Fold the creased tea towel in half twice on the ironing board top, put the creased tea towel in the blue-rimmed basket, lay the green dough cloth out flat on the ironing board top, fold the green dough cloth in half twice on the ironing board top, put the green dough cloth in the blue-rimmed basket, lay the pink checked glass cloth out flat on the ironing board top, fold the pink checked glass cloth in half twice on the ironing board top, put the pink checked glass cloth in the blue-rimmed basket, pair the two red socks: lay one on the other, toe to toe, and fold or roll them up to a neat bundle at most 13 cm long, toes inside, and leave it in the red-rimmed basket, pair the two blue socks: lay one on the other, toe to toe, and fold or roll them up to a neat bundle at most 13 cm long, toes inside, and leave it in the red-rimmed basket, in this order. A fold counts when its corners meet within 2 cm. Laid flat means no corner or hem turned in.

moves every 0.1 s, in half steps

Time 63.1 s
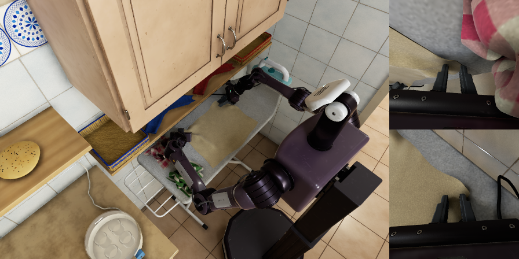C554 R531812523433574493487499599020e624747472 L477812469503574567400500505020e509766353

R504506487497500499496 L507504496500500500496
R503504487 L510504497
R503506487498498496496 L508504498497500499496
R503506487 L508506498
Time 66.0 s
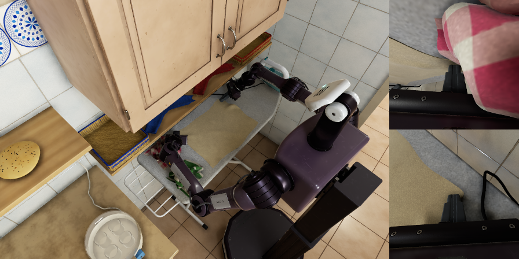C554 R533812531433574491487500599000e611732475 L472812465503574567400500505000e506765352

hold
hold
hold
R511490503 L498490496
R513476509502500499507e518504509 L496476493498500501507
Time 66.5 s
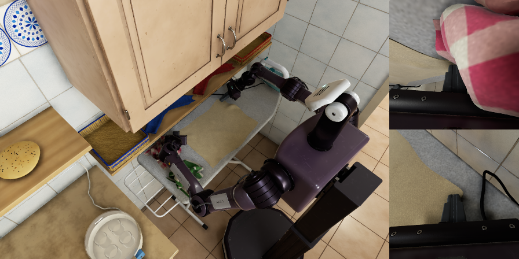C554 R534811531434574491487500599000e611732476 L471811464503574567400500505000e506765351

R511466503500498500500e530506510 L501466493500502500500
R513464495500496500523e518500509 L506466490500504500523
R514466488500492500500e502486504 L510468488500508500500
R514470479500488500533e496482505 L513472486500512500540
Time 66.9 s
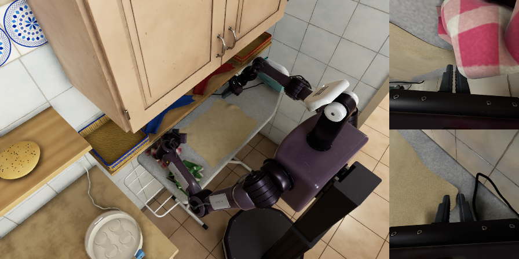C554 R536805533434574489484500599022e616732478 L472805463505574567400500508012e504764351

R517472476500486500500 L519474484500514500500
R523476470500486500520 L521478480500514500530
R526480467500486500500 L524482477500514500500
R526484467500488500500 L527486477500512500500
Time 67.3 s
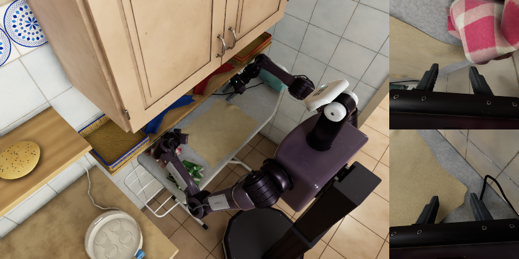C554 R540800528436575482473500596056e623734479 L476800459512574566402499519056e503763349

R515488477 L516490487500508500500
R505496488500498500500 L504496495
hold
R499498494
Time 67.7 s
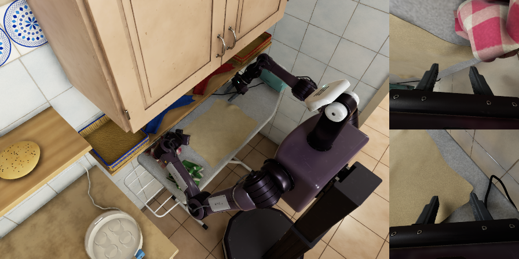C554 R542799526436575480470500596056e626736478 L478799457514575565402499522056e503763348

hold
hold
hold
hold
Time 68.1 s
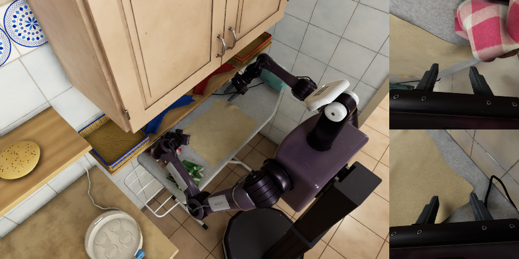C554 R542799526436575480470500596056e626736478 L478799457514575565402499522056e503763348

R511492481501494497500 L514494488496504500500
R523486466503490492500 L532486479492508502500e487490497
R533482454505488488500e544508502 L545480470489512505500e474478489
R538480447507484487500e548496507 L554480466485516505500e465468489
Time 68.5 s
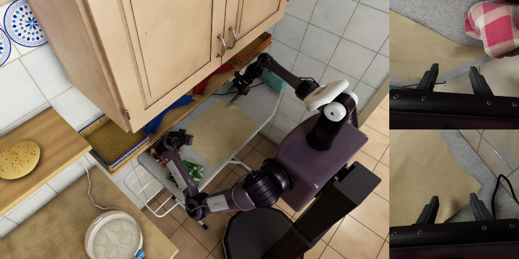C554 R546797520442578478464500593056e633738478 L484796454516578560404499527056e500761346

R539482444508484485500e542484508 L556484465484518504500e462464492
R537488445505484484496e536478509 L553488464484518504496e466462495
R535492446506482486500e530476510 L552494465485518505500e467462497
R536496448508482485500e529474508 L552498465485518505500e469462500
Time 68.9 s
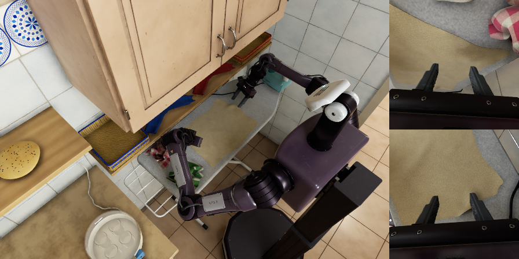C554 R554794508454586476452499588056e644734480 L496794446520586548408499540056e492753343

R536498448509482487500e524470508 L551498463486518507500e473464505
R537500450509480487500e522468509 L551500463485520510500e475464508
R537500450509480487500e518468509 L551502463487520509500e475460513
R537502450509480487500e514468506 L549502464486520507500e474456515
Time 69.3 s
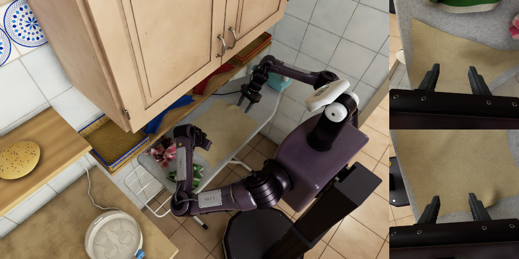C554 R562794497467592477440499580052e651728482 L507794438520592535415498553052e486745343

R535504451511478486500e510468506 L548502462484522508500e477454521
R534504451512480487500e507468505 L544504464487520509500e480456523
R530502458508484489500e503474505 L538504469488516508500e485464523
R524502468506486490500e498480505 L529502474489514505500e490470525
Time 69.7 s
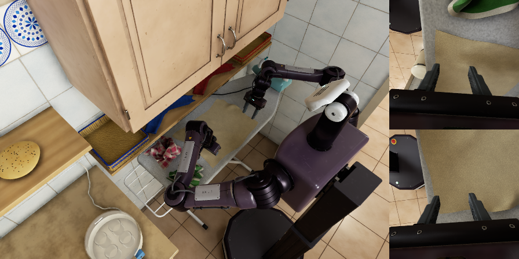C554 R569795487479596480429499570052e654721483 L517795431518596522424499565052e482735347

R512502480e495488503 L517500485e495482516
Le499494507
hold
hold
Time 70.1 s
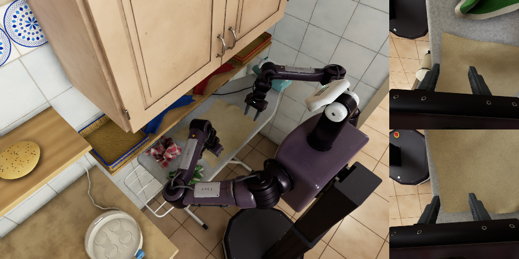C554 R571796485482597481427500568052e654719483 L519796429518597519426500568052e481733348

hold
hold
hold
L501500497
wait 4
L501500497
R500500500e491494500 Le504496503
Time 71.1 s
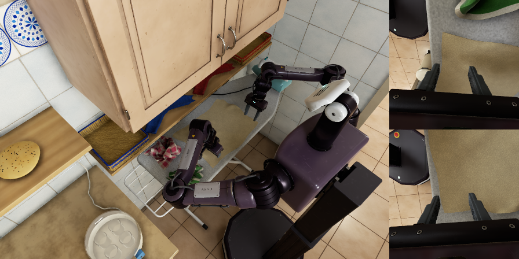C554 R571796485482597481427500568052e654719483 L519796429518597519426500568052e481733348

Re491488500 Le504490503
R501500497e493486499 Le504484503
Re493484499 Le505482502
Re490480498 Le507480501
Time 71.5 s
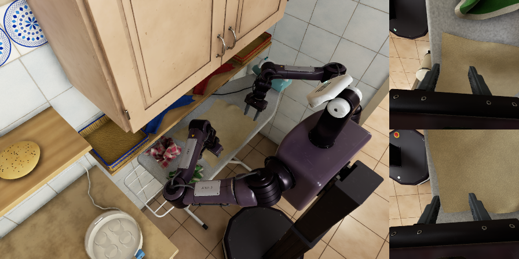C554 R571796485482597481427500568052e654716483 L519796429518597519426500568052e482730347

R501500497e490478498 Le507478501
Re490478498 Le507476501
Re490476498 Le507476501
Re488476499 L502500499e507474501
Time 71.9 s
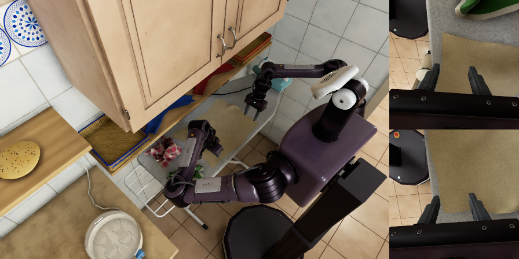C554 R571796485482597481427500568052e653710482 L519796429518597519426500568052e483724346

Re487476497 Le508474503
Re487476497 Le508474503
Re487476497 L501498497e508474503
Re487478497 Le508476503
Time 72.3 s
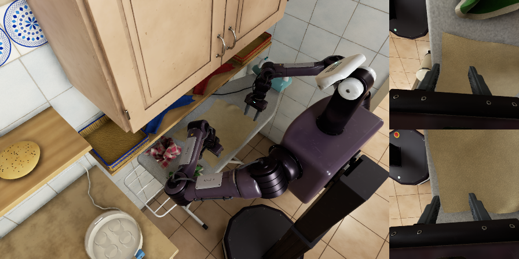C554 R571796485482597481427500568052e651705482 L519796429518597519426500568052e485718346

R501498497e487480497 Le506476504
Re487482497 Le506480504
Re488484499 Le506484504
Re490488498 L501498497e505486504
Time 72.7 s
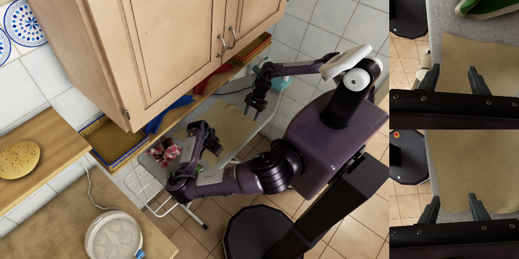C554 R571796485482597481427500568052e649700481 L519796429518597519426500568052e486714346

R501496497e490492498 L501496497e503488505
Re491494500 Le503494505
hold
hold
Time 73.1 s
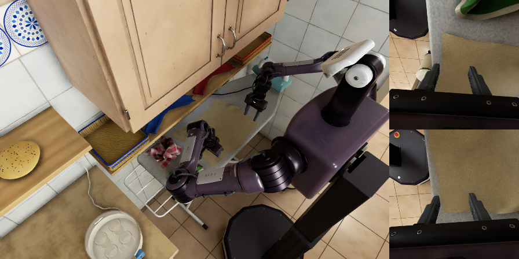C554 R571796485482597481427500568052e649699481 L519796429518597519426500568052e487712346

R505514502502500499500 L500514500499500503500
R508530503505500497500 L500530500497500504500
R508536503504500495500 L500536500496500505500
R509536504504500495500 L498536501496500505500
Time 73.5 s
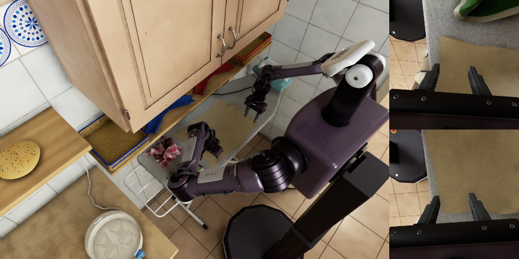C554 R572802486484597483427500568052e647701480 L519801430515597517426500568052e488714348

R509536504504500495500 L499536498496500505500
R508534503505500497500 L499536498497500504500
R508534503505500497500 L499536498497500504500
R508532503504500495500 L499532498496500505500
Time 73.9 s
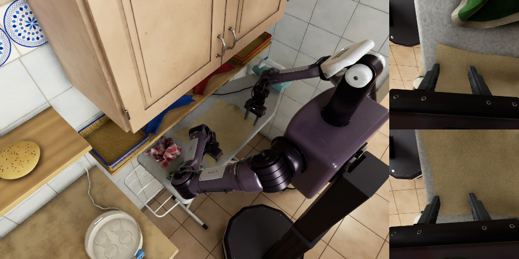C554 R574810487487598486426500568052e645704479 L518810430513598514426500568052e491717352

R505518502 L500518500
hold
hold
R501498497
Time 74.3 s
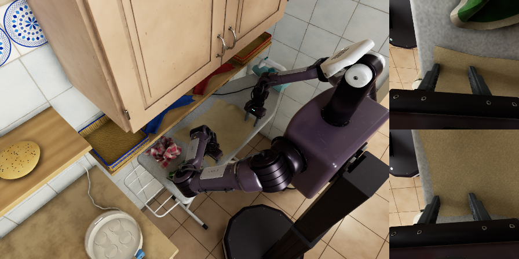C554 R574813488488599487426500568052e643705479 L518813430512599513426500568052e492718353

hold
R501500497 L499500498
R501504497 L499502498
R501504497 L501502497
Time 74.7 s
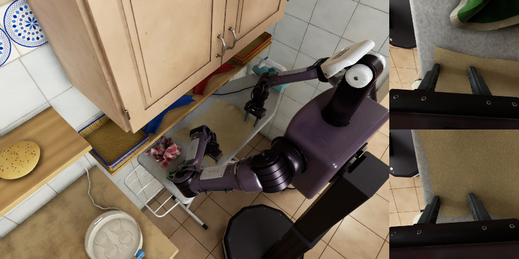C554 R574813488488599487427500568052e643705479 L518813430512599513426500568052e492718353

R501504497 L501502497
hold
L501502497
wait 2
R501504497500500500495 L501504497500500500494
hold
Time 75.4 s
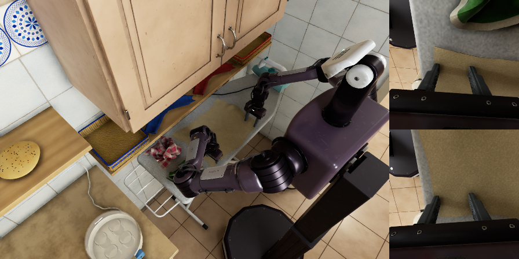C554 R574813488489599487427500568052e643705479 L518813430512598513426500568052e492718353

hold
L501502497
hold
hold
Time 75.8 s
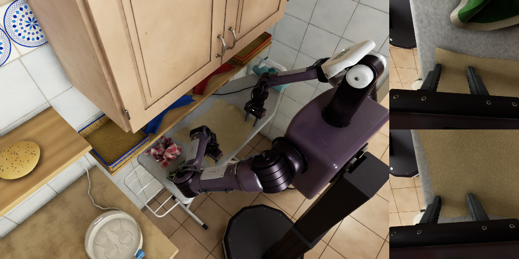C554 R574813488489599487427500568048e643705479 L518813430512598513426500568047e492718353

R501502497501500502494 L499504498500500500495
hold
R501504497
L501502497
R501504497500500500495 L501502497500500500495
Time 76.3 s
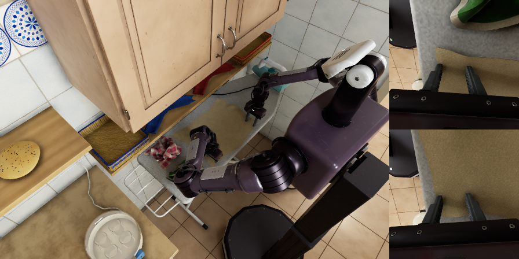C554 R574813488488599488427500568042e643705479 L518813430512598513426500568042e492718353

hold
L499504498
hold
R501504497500500500495 L499502498500500500495
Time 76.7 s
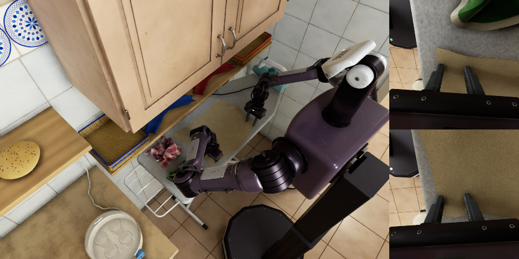C554 R574813488488599487427500568033e643706479 L518813430512598513426500568033e492718353

hold
hold
hold
R501504497500500500495 L499502498500500500495
hold
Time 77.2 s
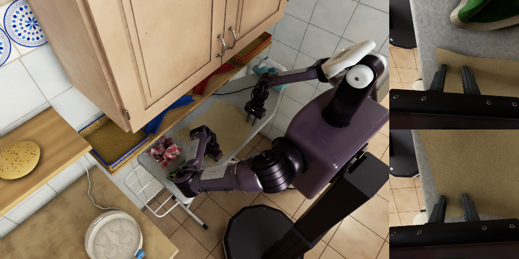C554 R574813488489599487427500568028e643706479 L518813430512598513427500568028e492718353

R501504497500500500497
hold
R502504499501500502497 L499504498501500502495
hold
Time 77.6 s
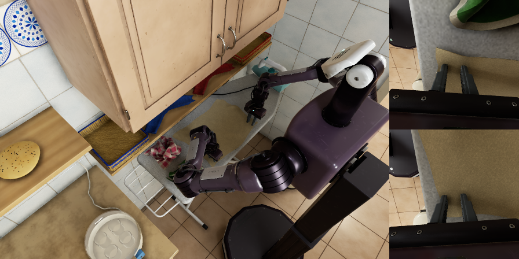C554 R574813488488599488427500568023e643705479 L518813430512598513427500568023e492718353

R501504497500500500497 L500502496500500500497
hold
R500506500500500500497 L499504498500500500497
hold
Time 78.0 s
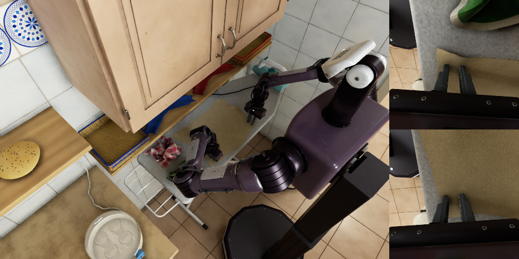C554 R574813488488598487427500568019e643706479 L518813430512598513427500568018e492718353

R502504499
hold
R500504500500500500494 L499504498500498500495
hold
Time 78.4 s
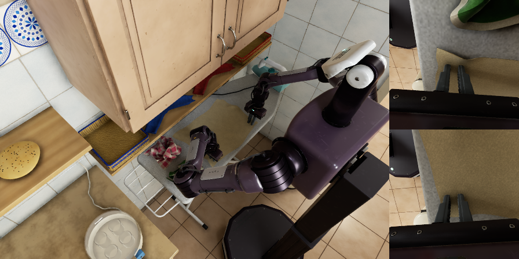C554 R574813488489598487427500568013e643706479 L518813430512598513426500568013e492718353

L499504498500500500500
R500506500
R500504500501500502496 L499502498500500500496
hold
L499504498500500500497
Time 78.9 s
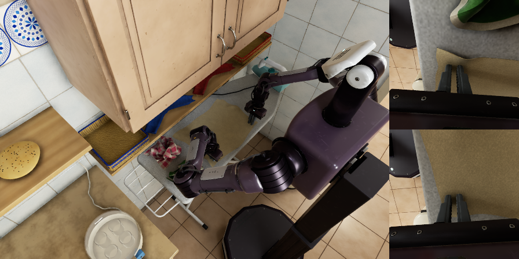C554 R574813488488598487427500568009e643706479 L518813430512598513427500568009e492718353

hold
R498504501502500499495 L501502497500500500495
hold
hold
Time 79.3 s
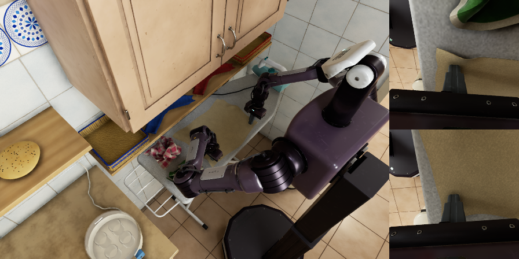C554 R574813488489599487427501568000e643706479 L518813430512598513427500568000e492718353

R501504497501500502500 L501504497
hold
hold
L501502497
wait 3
L499504498
hold
hold
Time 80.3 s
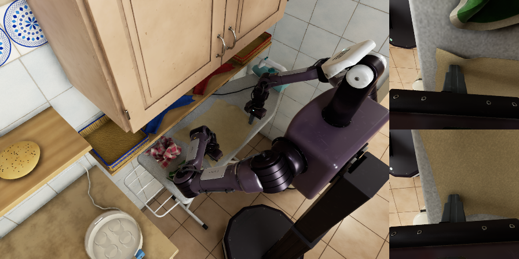C554 R574813488488599488427500568000e643706479 L518813430512598513427500568000e492718353

L501502497
hold
hold
hold
hold
L499504498
hold
hold
L501502497
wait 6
L499504498
hold
hold
L501502497
hold
R499506498
R499504498
L499504498
hold
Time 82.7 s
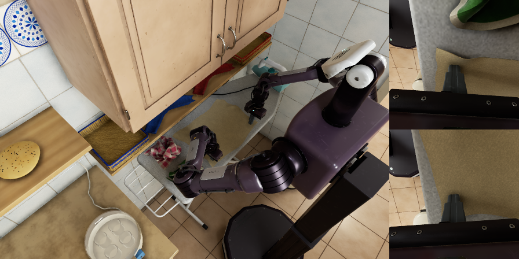C554 R574813488488599488427500568000e643706479 L518813430512598513427500568000e492718353

hold
hold
hold
L501502497
hold
hold
L499504498
hold
hold
L501502497
hold
hold
L499504498
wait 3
L499502498
hold
hold
R503504496 L502502495
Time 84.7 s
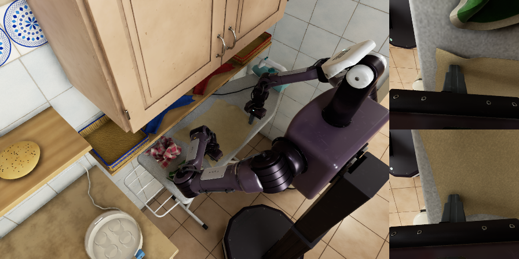C554 R574813488488599488427500568000e643706479 L518813430512598513427500568000e492718353

R505502493 L504502491
R509504491 L510502488
R512504487 L512504487
R514504484 L513504486
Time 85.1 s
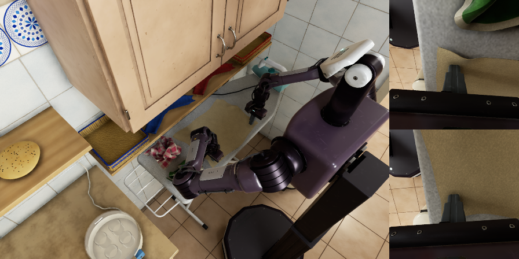C554 R575813487488599488427499568000e645705479 L519813429511598514426499568000e492719352

R515504486 L514504484
R514504488 L514504484
R514504488 L513504486
R512504489 L510504488
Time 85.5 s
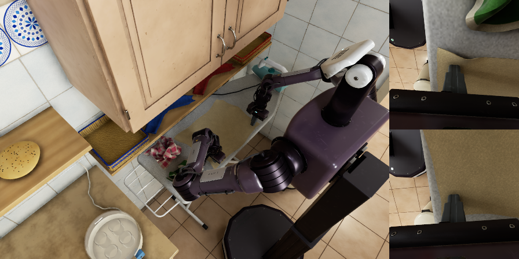C554 R577813485488599488427499568000e647705478 L521813427512598514427499568000e492719350

L507504492
hold
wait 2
R504488494 L505486497
R503472492499500498511 L504472500498500501511
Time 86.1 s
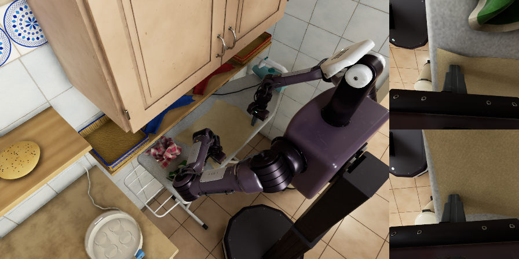C554 R578812485488599488427500568000e648705478 L522812426512598513427500568000e491719350

R498466496 L501466506
R495472498502500499532 L500472509498500501532
R487478502 L496480513
R483484506503500496540 L491484518496500502540
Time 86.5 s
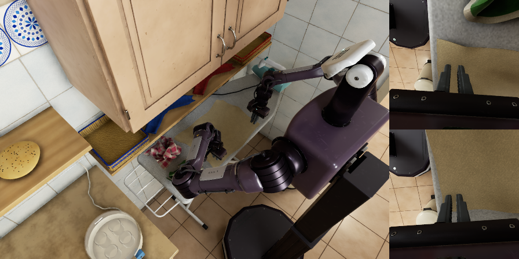C554 R576806485489599488427499568015e648703479 L522806429511599512427500568019e491717352

R477488512503500496538 L485486523496500502534
R471488517503498496540 L482490527497500504540
R469490523503500496531 L478490531497500504527
R464492527505500497538 L475492535497500504533
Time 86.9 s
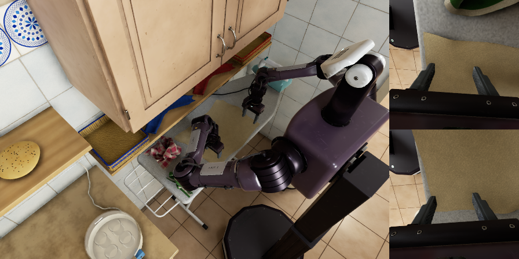C554 R570804489492599490427500568073e641703480 L518804435509599509427500568075e492716360

R457492531505500497500 L472492541497500504500
R456494532503500496523 L469494545497500504521
R457496531504500498500 L470496542
R464498525504500498500 L474498533498500501500
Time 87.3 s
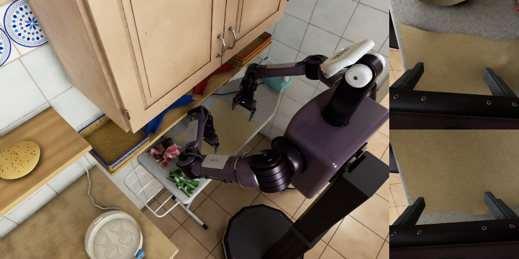C554 R560803496494600493426500568110e628703479 L511803445507600507427500568110e494714369

R480496514 L486498516498500501500
hold
hold
hold
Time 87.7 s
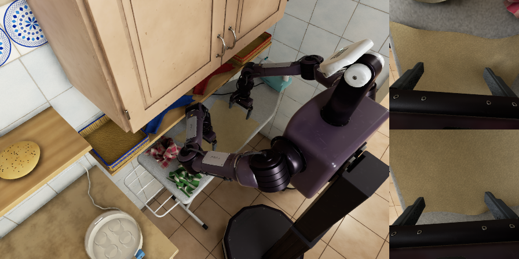C554 R557803499494600494426500568110e625702479 L509803448506600506427500568110e495713372

hold
hold
R499500498 L500500500
R499500498 L500500500
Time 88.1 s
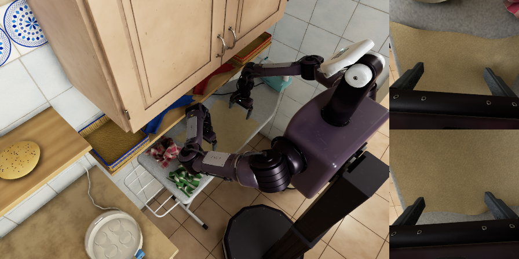C554 R557803499494600494426500568110e625702479 L509803448506600506427500568110e496713372

R501500497
hold
hold
hold
hold
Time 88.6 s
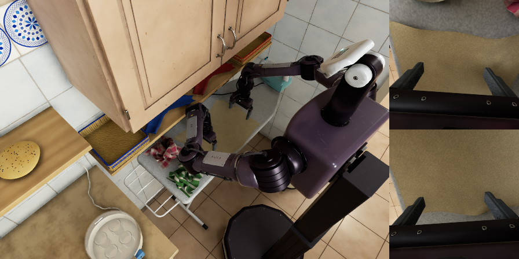C554 R557803499494600494426500568110e624702479 L509803448506600506427500568110e496713373

Le515518499
Le524534494
Le527534495
Le526532498
